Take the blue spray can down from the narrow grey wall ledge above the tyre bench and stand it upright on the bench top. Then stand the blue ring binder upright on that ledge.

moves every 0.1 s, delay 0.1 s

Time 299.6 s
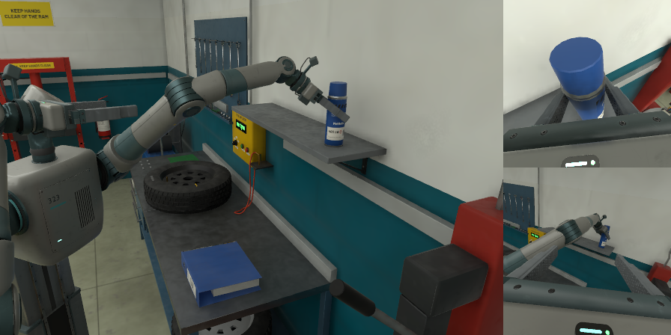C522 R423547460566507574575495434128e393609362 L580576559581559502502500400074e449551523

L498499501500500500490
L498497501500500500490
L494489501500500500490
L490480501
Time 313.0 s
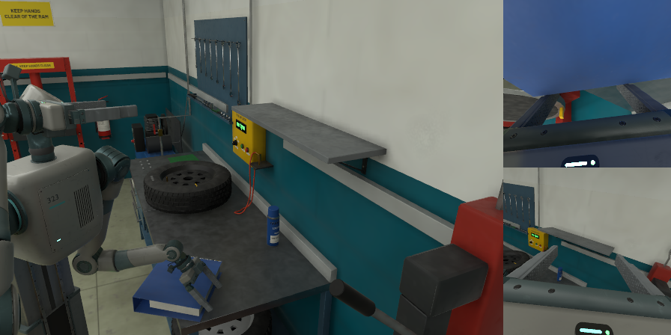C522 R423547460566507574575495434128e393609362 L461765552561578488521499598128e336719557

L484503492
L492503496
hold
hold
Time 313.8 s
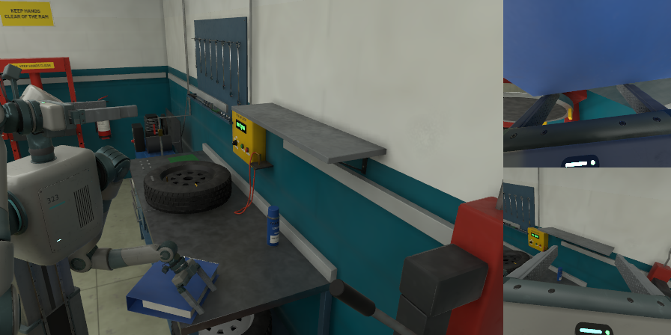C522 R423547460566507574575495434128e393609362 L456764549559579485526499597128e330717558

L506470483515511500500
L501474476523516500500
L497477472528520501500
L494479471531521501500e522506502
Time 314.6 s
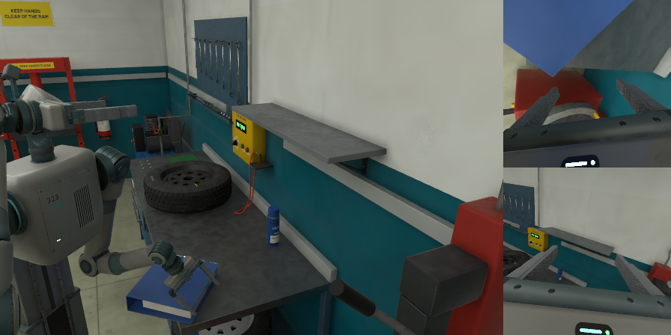C522 R423547460566507574575495434128e393609362 L455748533556582509560452564128e343721557

L488487484532521504500e512503487
L487489487533521504500e509502489
L486491490533520505500e509502493
L486493492533520505500
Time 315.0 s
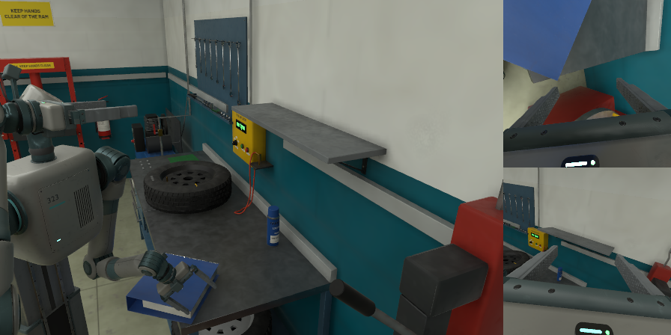C522 R423547460566507574575495434128e393609362 L451744527557578527574437524128e347722554

L486495494533519505500
L487498496533519505500e503501500
L487499497533519505500e492498495
L487501498534519506500e485497494
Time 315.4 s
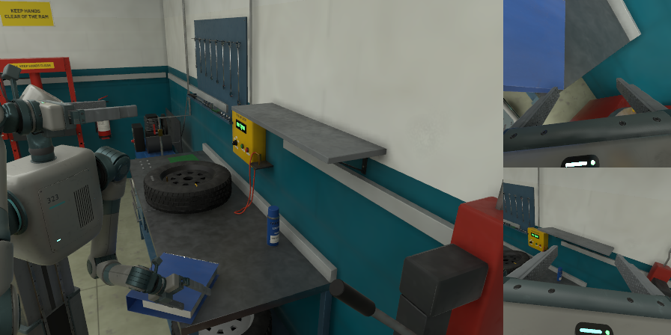C522 R423547460566507574575495434128e393609362 L447742525561567543578441481128e350723554

L487503499534519506500e489497500
L487505500534519506500
L488507501534519506500
L489508502534518506500
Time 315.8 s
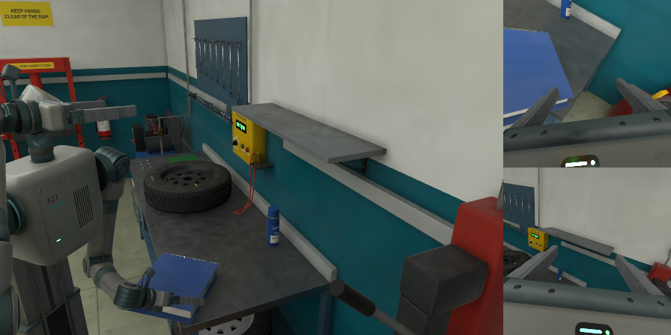C522 R423547459566507574575495434128e393609362 L442743524568551553573463443128e346722554

L489509501533518506500
L488509501533518506500
L488510501534518506500
L488511501534517506500
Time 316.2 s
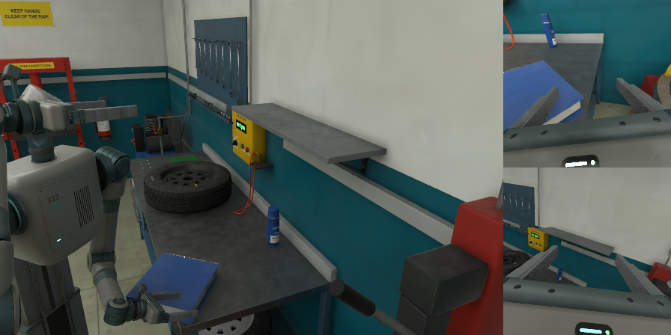C522 R423547460566507574575495434128e393609362 L439747524576534555559497419128e346722561

L488512501534517506500
L488512501534517507500e505500521
L488513501535517507500
L488513500535517506500
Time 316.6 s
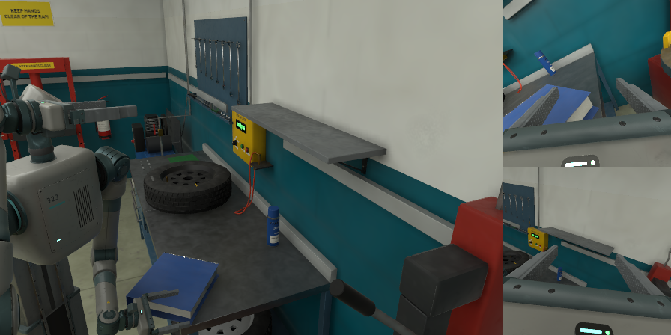C522 R423547459566507574575495434128e393609362 L435751524585519549540536416128e347722568

L488514500534517506500
L488515500534517506500
L487516500534517506500
L487516499535517506500
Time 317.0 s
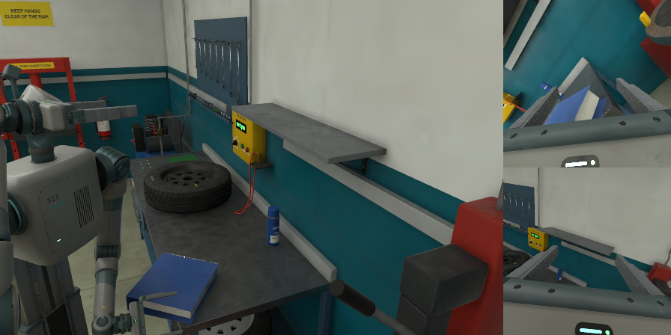C522 R423547460566507574575495434128e393609362 L431756523593507536520571433128e348721575

L487517499535516505500
L487517498535516505500
L487518499534516505500
L488516499531515505500e505495521
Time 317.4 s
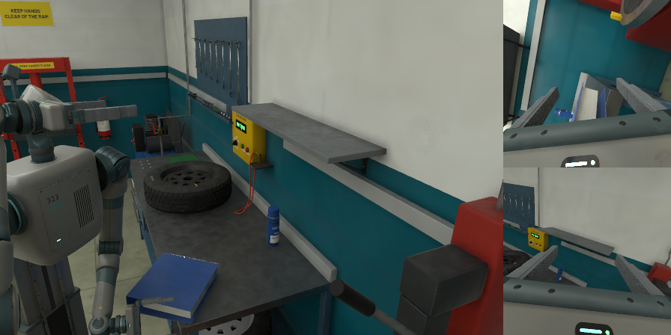C522 R423547460566507574575495434128e393609362 L426762522598502519505594466128e348720582

L489515499526513504500e506495519
L492511500520509503500
L494508500514507502500
L497504500508504502500
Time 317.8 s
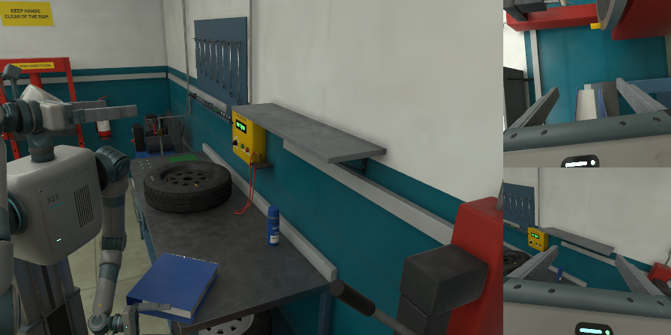C522 R423547460566507574575495434128e393609362 L423767522600503505497600496128e350718589

hold
hold
hold
L498499508500497500500
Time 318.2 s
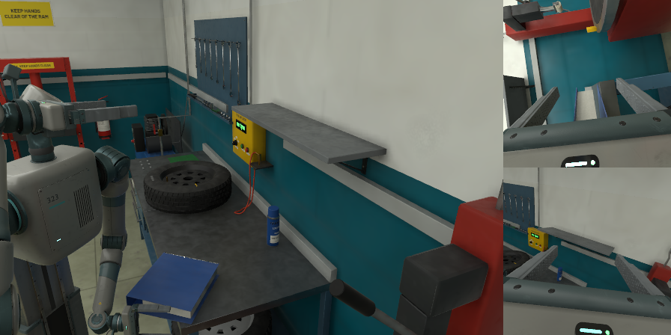C522 R423547460566507574575495434128e393609362 L422768522600504502496600501128e350718590

L497499515500493499500
L497499520500491499500
L497499522500490500500
L496499523500490500500
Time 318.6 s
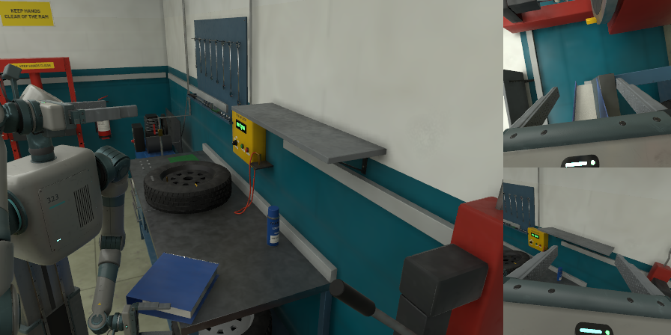C522 R423547460566507574575495434128e393609362 L422768526599503510496600501128e348718590

L496499523500489500500
L496499523500490500500
L497499521500490500500
L497499519501492500500
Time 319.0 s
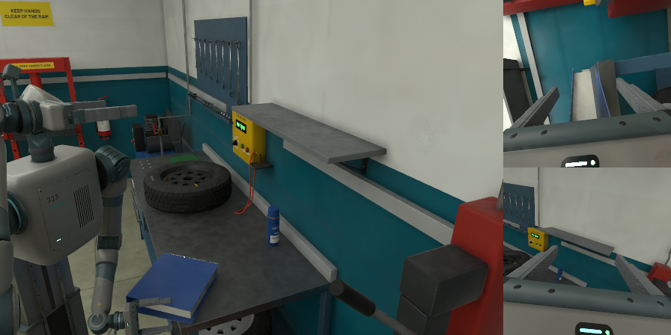C522 R423547460566507574575495434128e393609362 L420767534598504522496600501128e345717589

L497499514500493500500
L498499510
hold
hold
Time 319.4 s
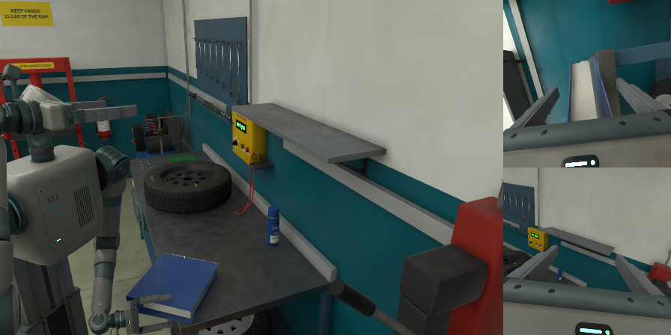C522 R423547460566507574575495434128e393609362 L420767539596504529496600501128e343717588

L499500501500500499460
L499500500500500499460
L499500500500500500460
L500499500500500500460
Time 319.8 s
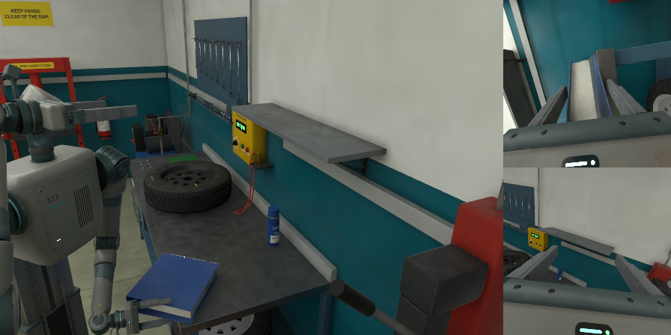C522 R423547460566507574575495434128e393610362 L420767539596503529496600501088e343717588

L500499501500500500460
L500500501500500500490
L500500501500500500490
L500500501500500500490
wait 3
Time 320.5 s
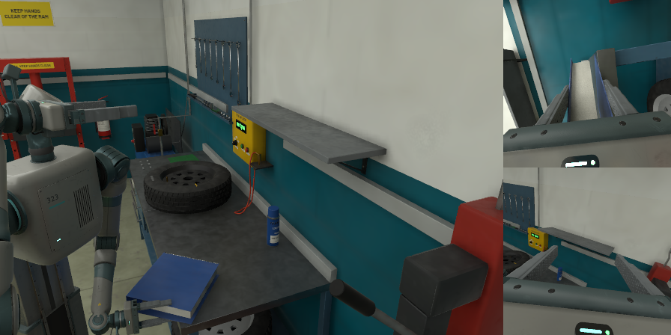C522 R423547460566507574575495434128e393610362 L420767539596503529496600501072e343717588

hold
L507492502498500501500
L516484504496500501500
L528472507492500502500e512495524
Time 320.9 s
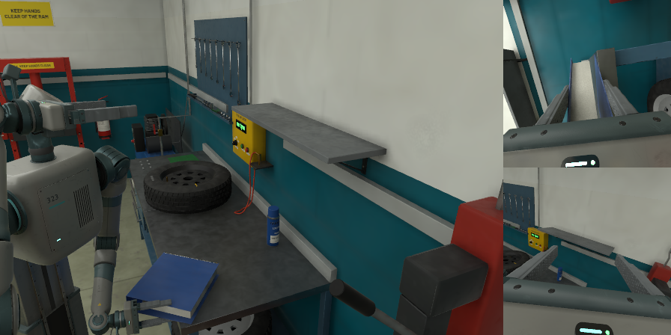C522 R423547460566507574575495434128e393610362 L420767539596503529496600501072e343717588

L535465510491501503500e516494530
L541460512490501503500e520493533
L545460513491501503500
L548462514492502502500
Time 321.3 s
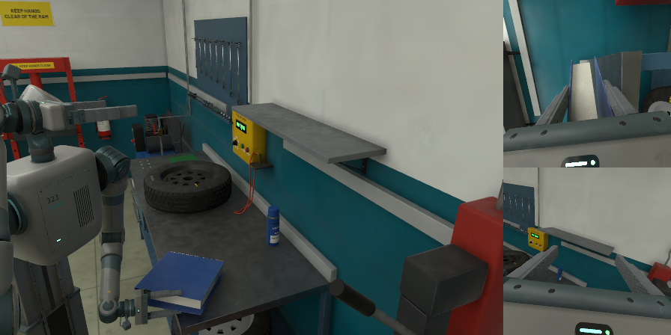C522 R423547460566507574575495434128e393610362 L431757541595511529493599487072e347715597

L550465515492502503500
L550467516492502502500
L550469517492502503500
L550469518492502502500
